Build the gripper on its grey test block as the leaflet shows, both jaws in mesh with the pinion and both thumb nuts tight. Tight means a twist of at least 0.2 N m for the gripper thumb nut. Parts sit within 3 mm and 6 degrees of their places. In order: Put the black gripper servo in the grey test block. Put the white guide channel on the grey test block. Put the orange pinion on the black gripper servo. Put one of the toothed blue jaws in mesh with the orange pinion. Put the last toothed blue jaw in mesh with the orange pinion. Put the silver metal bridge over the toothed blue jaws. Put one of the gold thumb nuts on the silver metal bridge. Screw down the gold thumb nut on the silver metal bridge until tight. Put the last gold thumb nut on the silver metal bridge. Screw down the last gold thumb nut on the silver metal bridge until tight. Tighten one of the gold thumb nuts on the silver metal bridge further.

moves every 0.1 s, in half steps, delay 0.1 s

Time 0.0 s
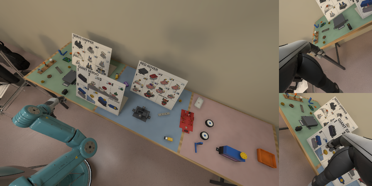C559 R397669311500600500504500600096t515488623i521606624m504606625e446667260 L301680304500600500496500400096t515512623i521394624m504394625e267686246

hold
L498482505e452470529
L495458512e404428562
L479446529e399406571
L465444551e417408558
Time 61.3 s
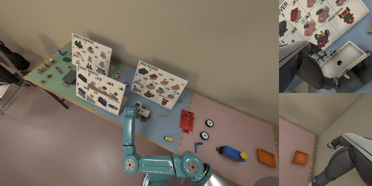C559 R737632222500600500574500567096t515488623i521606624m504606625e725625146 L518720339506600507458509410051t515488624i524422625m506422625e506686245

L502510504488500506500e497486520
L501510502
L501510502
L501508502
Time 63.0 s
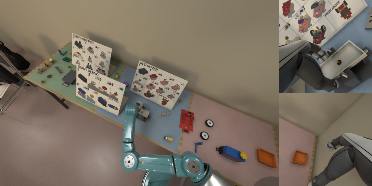C559 R737632222500600500574500567096t515488623i521606624m504606625e725625146 L518723339503600499458500409064t515494624i524415625m507415625e505683248

hold
L500494500
L500484500
L500466500
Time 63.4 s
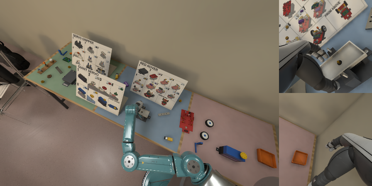C559 R737632222500600500574500567096t515488623i521606624m504606625e725625146 L518723339503600499458500409068t515495624i524412626m507412625e505683248

L500446500
L501432502
L501426502
L500442500
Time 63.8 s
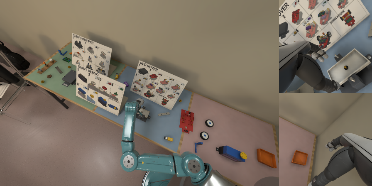C559 R737632222500600500574500567096t515488623i521606624m504606625e725625146 L518711339503600499458501409068t515495624i524412626m507412625e504678249

L500472500
hold
hold
hold
Rm500499500
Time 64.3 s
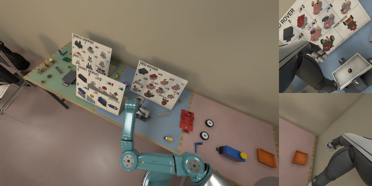C559 R737632222500600500574500567096t515488623i521606624m504606625e725625146 L518705339503600499458500409068t515495624i524412626m507412625e503675250

Ri498500500m500485500
Ri496500500m500453485
Ri495500500m501444465
Ri496500500m502456453
Rm502480462
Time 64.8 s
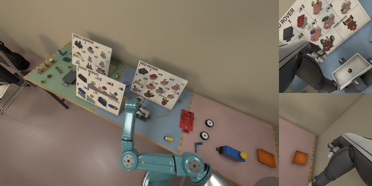C559 R737632222500600500574500567081t515488623i518606624m504563612e725625146 L518705339503600499458500409068t515495624i524412626m507412625e503675250

hold
hold
hold
R516512505500506500500t500505501i500490501 L515472499500502500500e500496509
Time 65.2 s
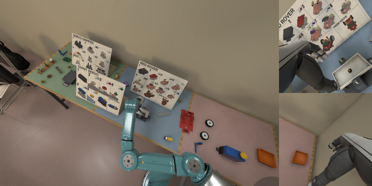C559 R737632222500600500574500567071t515488623i516605624m506543575e725625146 L518705339503600499458500409068t515495624i524412626m507412625e503675250

R536526509500512500500t500511502i500484501 L534444501
R554540513500514500500t500512501i500484497 L561430501500506500500
R562546516500514500500t500512499i500487489 L580432500500508500500
R559544515500514500500t500510494i500488483 L589434500500508500500
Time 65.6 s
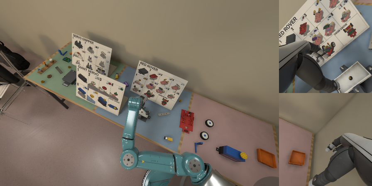C559 R743637224500600500579500562055t515497625i516590625m506543575e726628147 L525695339502600499456501410068t515495624i524412626m507412625e503671252

R549538513499512498500t500511488i501490486 L590436501500508500500
R529522508t500512484i500497493 L592436500500510500500e509476554
R510508502t500510487i500497498 L592436500500510500500e513476561
Rt499503498i500496499m500500499 L592438500500508500500e517476565
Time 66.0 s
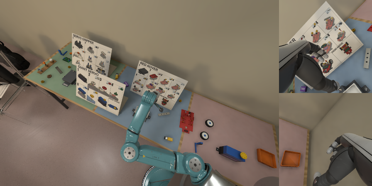C559 R753644227500600499583500555032t516513612i516577608m506543575e728631149 L547680340502600499449500414068t515495624i524412626m507412625e505664265

Rt500508501i502489497m500500497 L592438500500508500500
Rt501502498i500499500m500501500 L592438500500510500500
Rt500505496i500497499m500500499 L594436500500510500500
Rt500499496i499506501m500500502 L592436496500510500500
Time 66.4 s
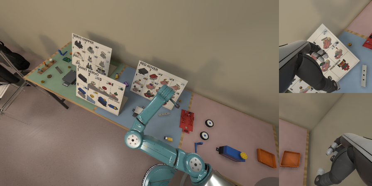C559 R753644227500600499583500555022t516520610i517570606m506544573e728631149 L564668340501600499445500417068t515495624i524412626m507412625e509659277

L589434491500508500500
Rm500500501 L587434485500508500500e579490594
L586432479500510500500
L583430474500510500500
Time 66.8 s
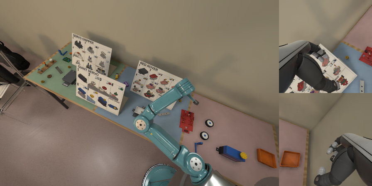C559 R753644227501600500583500555025t516519606i516575607m506544574e728631149 L583654338501600499439500420068t515495624i524412626m507412625e522655296

L578432467500508500500e601472567
Re498498501 L565440465500506500500e574458541
L554446466500506500500e546446515
L548448467500506500500e537442506
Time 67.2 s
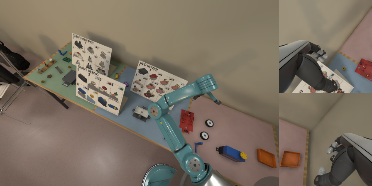C559 R753645227500600499583500555026t516519606i516576607m506544574e728631149 L601638331501600499434500425068t515495624i524412626m507412625e543646311

L555442459500508500500e541434502
L562436450500508500500e547426496
L569432445502508499500e555424493
L573434445502508499500e562426489
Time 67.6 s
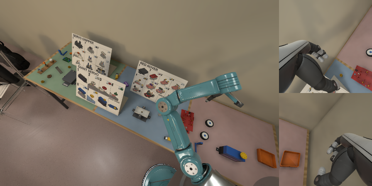C559 R753645227500600499583500555026t516519606i516576607m506544574e728631149 L612627323500600499431499428068t515495624i524412626m507412625e550635311

L580446450500508500500e568436488
L591466458500508500500e572448488
L598500477
L597532496502504499500
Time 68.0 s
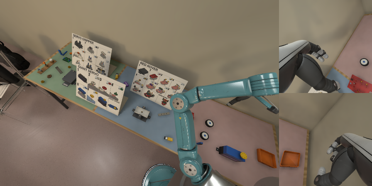C559 R753644227500600499583500555026t516519606i516576607m506544574e728631149 L629616313500600499427499432068t515495624i524412626m507412625e565621309

L587556512
L574566518
L556558518
L540542513
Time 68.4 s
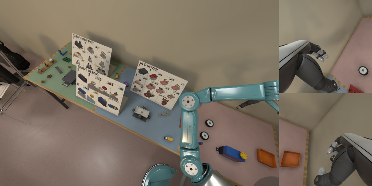C559 R753644227500600499583500555026t516519606i516576607m506544574e728631149 L648626314500600500426500433068t515495624i524412626m507412625e575623311

L522522507
hold
L500500500
hold
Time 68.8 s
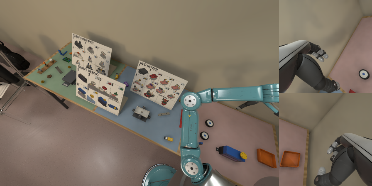C559 R753644227500600500583500555026t516519606i516576607m506544574e728631149 L654631316500600500426500433068t515495624i524412626m507412625e577626312

L500500500 B500501500
B498506504
B494515510
B490526517
B487537523
